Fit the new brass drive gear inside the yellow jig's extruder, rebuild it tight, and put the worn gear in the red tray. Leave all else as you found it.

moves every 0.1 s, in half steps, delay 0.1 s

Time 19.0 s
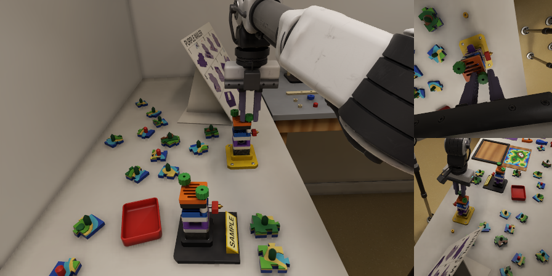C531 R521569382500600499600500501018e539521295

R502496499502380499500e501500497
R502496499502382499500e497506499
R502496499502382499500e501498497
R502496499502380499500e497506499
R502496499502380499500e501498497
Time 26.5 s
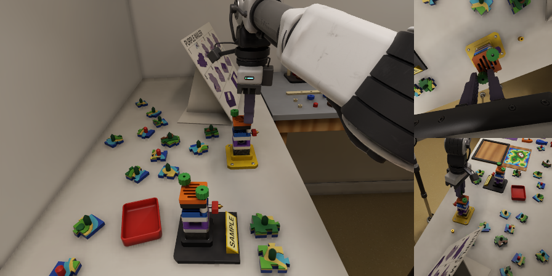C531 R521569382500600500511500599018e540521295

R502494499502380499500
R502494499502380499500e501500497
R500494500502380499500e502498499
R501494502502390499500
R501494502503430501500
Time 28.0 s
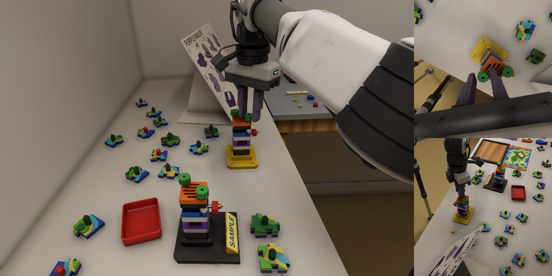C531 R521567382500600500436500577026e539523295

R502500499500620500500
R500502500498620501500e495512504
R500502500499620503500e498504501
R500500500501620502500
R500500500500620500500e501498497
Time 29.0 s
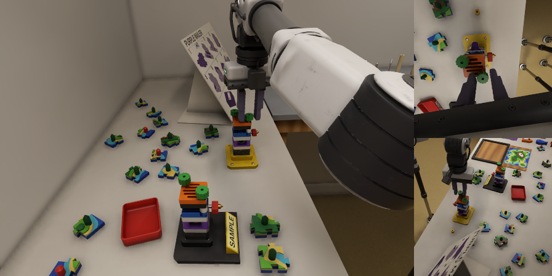C531 R521568382500600500600500503026e536529296

R500500500500620500500
R500500500498620501500e500500500
R498502501498620501500e500498500
R500500500501620502500e502496499
R501500502500620500500e502496499
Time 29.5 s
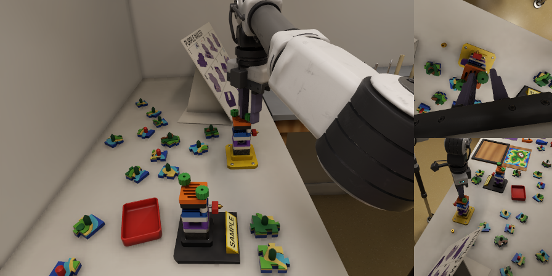C531 R521568382500600500546500411026e536529296

R500500500498620501500
R500500500498620501500e500498500
R500502500501618502500e501498497
R500500500501610502500
R500500500498570501500
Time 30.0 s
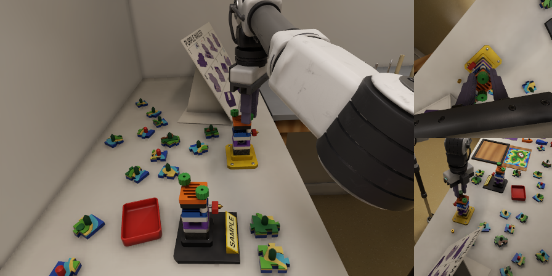C531 R521568382500600500440500420026e536529295

R500500500498526501500
hold
hold
R500500500500494500474
R500500500500482500500
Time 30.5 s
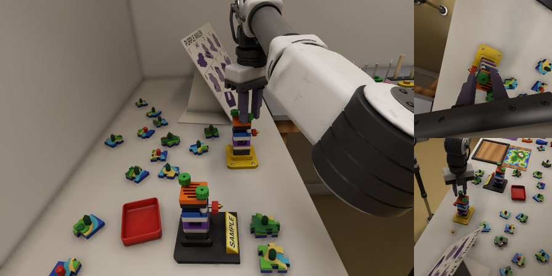C531 R521568382500600500418500443026e536531296

R500500500502444499500
R500500500502404499500
R500500500501384497500
R500498500501380497500
R500498500502380499500
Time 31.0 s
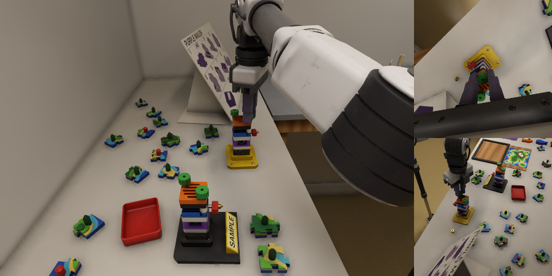C531 R521568382500600500467500405018e537527295

R500498500502380499500
R500498500502380499500e506484500
R500498500502380499500
R500498500502380499500e499504498
R500498500502380499500
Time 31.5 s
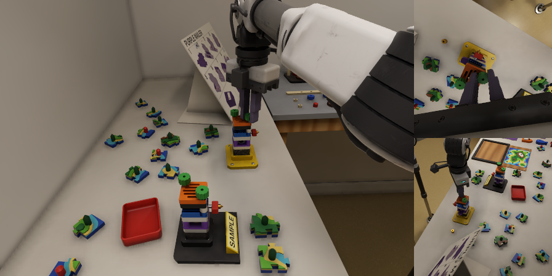C531 R521568382500600499571500430018e540520295

R500498500504382499500e497508497
R500498500502380499500e499504496
R500498500502380499500e497506499
R502496499502380499500e501498497
R502496499502380499500e497506499
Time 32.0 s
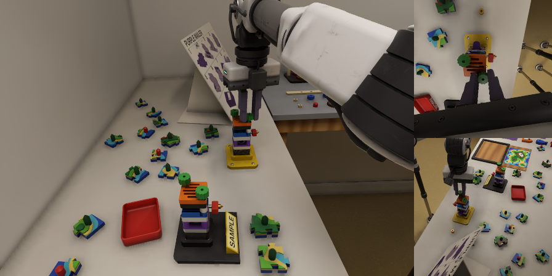C531 R521568382500600500594500534018e540521295

R502496499502380499500
R502496499502382499500e500500500
R502496499502382499500e500500500
R502496499502380499500e498504501
R502496499502380499500e502498499
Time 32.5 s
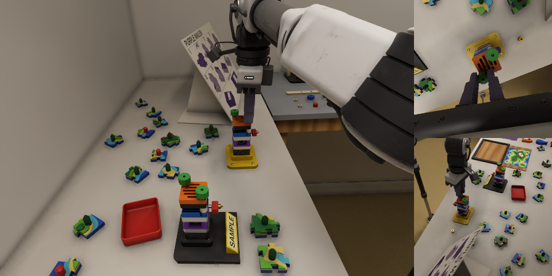C531 R521568382500600500511500599018e540520295

R502496499502380499500e498504501
R502496499502380499500e500498500
R503496501504380499500
R500496500502388499500e504494499
R500498500502430499500
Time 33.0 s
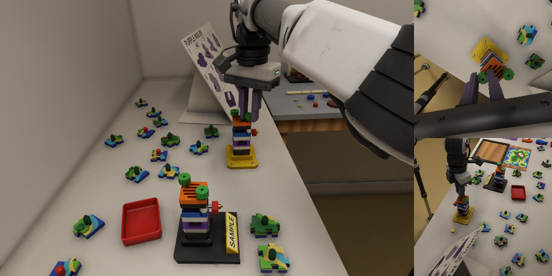C531 R521568382500600500415500553018e541518295

Re494512502
R500500500500496500500
hold
hold
R500484500
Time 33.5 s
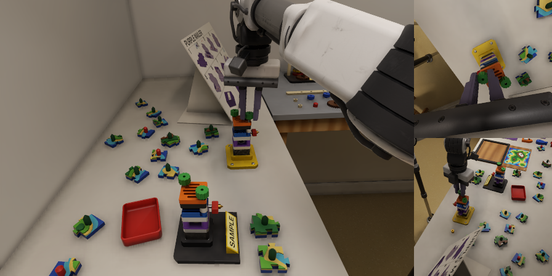C531 R521568382500600500403500524018e540520295

R502466499500504500500
R506462498500516500500
R507466496500532500500
R511476490498560501500e494514496
R518488485498584501500e489528491
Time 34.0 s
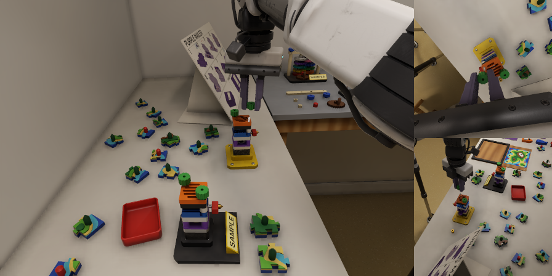C531 R522560382500600500407499536018e541517295

R522498484498596501500e487536487
R523502482498602501500
R523506482498604501500
R522508484499602498500e503508482
R522512484499602498500e506502479
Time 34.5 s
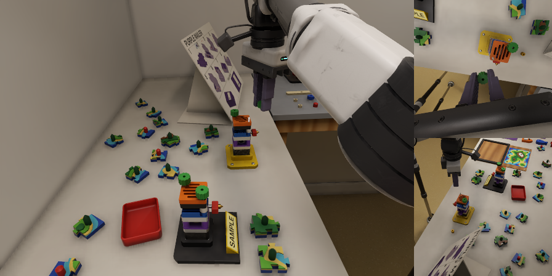C531 R528559377499600500469500595018e538526292

R522518484498602501500e507500477
R522528484498602501500e503512478
R522538484500602500500e504512475
R522558484500598500500e498532475
R518578485500588500500e500530475
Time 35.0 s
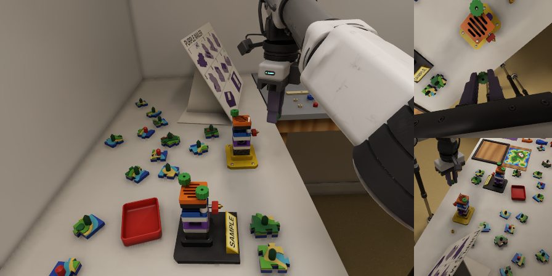C531 R534566373500600500560500580018e540527286

R511588490500560500500e501526478
R504586494500528500500e497532486
R502580499500510500500e493538492
R500570500e494534494
R500550500e495526497
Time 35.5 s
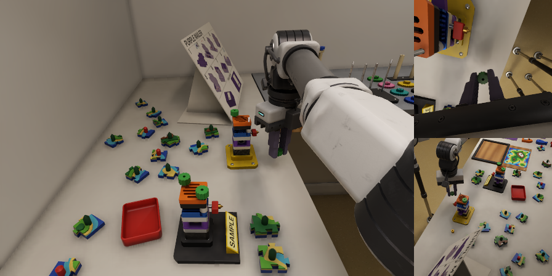C531 R537588371500600500590500544018e539537281

R500534500
R500522500
R500516500
hold
hold
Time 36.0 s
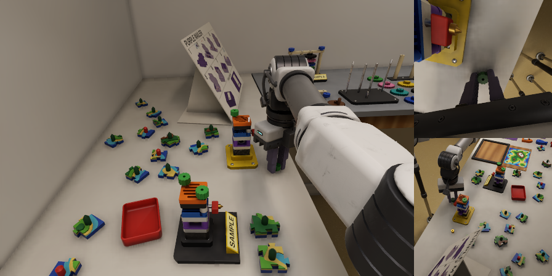C531 R537597371500600500590500544018e538541281

R500500500
hold
hold
hold
R500500500500500500512
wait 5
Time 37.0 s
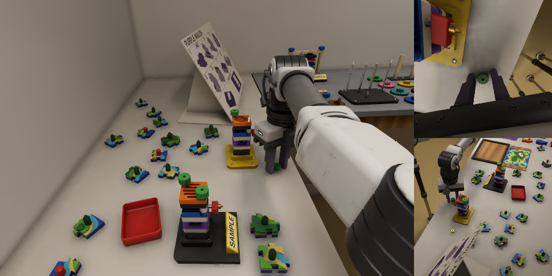C531 R537597371500600500590500544030e538541281

hold
R500488500
R500472500
R500448500
R500428500
R499416503500504500500
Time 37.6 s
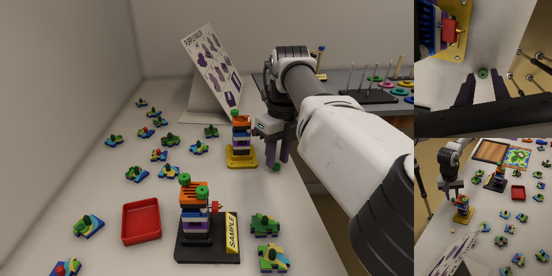C531 R537591371500600500590500544030e539538281

R497416503500512500500
R490416508500536500500
R484418514498564501500e497474528
R479434520498586501500e498470532
R474452523498596501500e494482534
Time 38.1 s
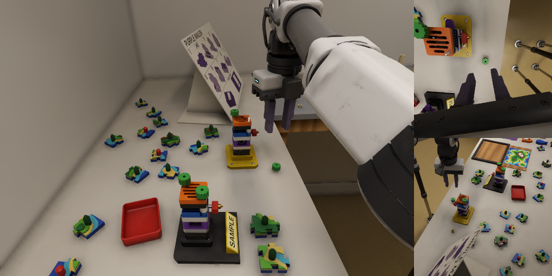C531 R535568372500600500598500519030e540529285

R472470524500602500500e496484531
R470482525500604500500e493494530
R472490522500604500500e494494527
R472494522498602501500e492500528
R472498524499602503500e489510529
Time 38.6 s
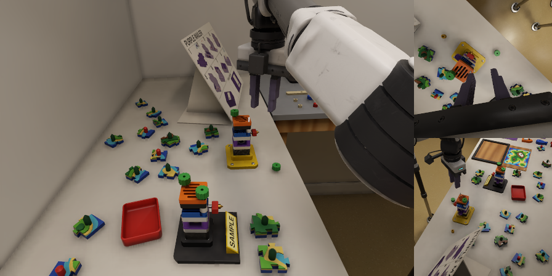C531 R527560379501600500573500431030e538525293

R470500525501604502500e494500525
R470500525500604500500e496500525
R472500522499604503500e494502527
R472502524499604503500e497496528
R472504524500602500500e495502529
